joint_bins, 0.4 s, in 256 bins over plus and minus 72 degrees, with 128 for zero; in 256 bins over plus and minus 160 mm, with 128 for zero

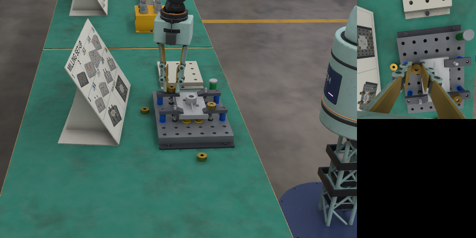R joints -3 44 115 0 21 108, 725 40 98, 0 0 -100, -97 25 0, 28. Torso joints 221. Camera 902 1644 904, -11 -86 -50, -99 11 3

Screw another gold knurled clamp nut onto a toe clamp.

128 128 128 127 128 191 0 128
